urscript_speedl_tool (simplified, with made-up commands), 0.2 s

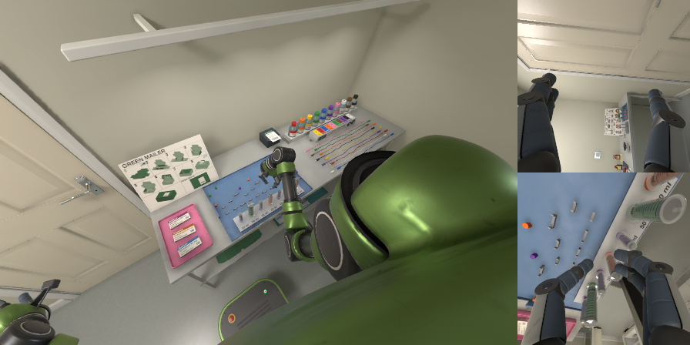R 61 752 522, 9 100 -4, 91 -10 -41, 29, tips 0 -24 145, 12 23 147, -12 23 147. L -642 511 24, -92 0 39, 0 100 0, 126, tips 0 75 145, 12 -74 147, -12 -74 147. Base. Head -33 52. Camera 899, 0 78 62, 100 0 0

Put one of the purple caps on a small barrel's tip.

right: speedl(in_tool([-0.036, -0.226, -0.023, 0.02, 0.04, -0.05]), a=5)
right: rq_move(195)
right: set_thumb([0.000, 0.000, 0.000])
right: set_index([0.000, 0.000, 0.000])
right: set_middle([0.000, 0.000, 0.000])
left: speedl(in_tool([0.000, 0.000, 0.000, 0.00, 0.00, 0.00]), a=5)
left: rq_move(0)
left: set_thumb([0.000, 0.000, 0.000])
left: set_index([0.000, 0.000, 0.000])
left: set_middle([0.000, 0.000, 0.000])
set_base([0.000, 0.000, 0.00])
set_head([0.00, 0.00])
